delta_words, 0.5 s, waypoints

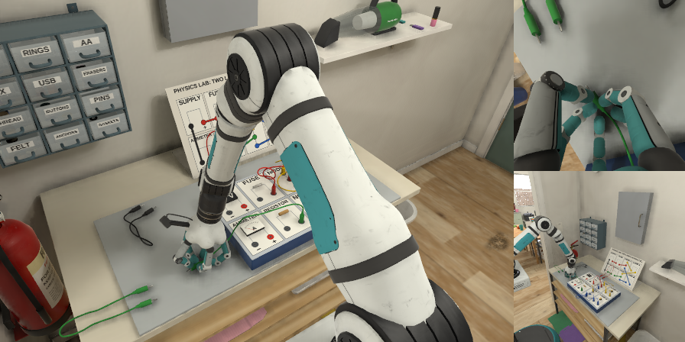R -140 794 595, -22 96 -19, 73 29 62, 36, tips 0 -26 133, 10 -2 140, 15 21 133, -15 21 133, -11 -3 140. Base. Camera 811, 1 63 77, 100 -1 0

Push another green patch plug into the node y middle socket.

R up 41 near 1 tipaway 0 close 1t500500499i490502494m500500500r500500500l510503494 B500500500
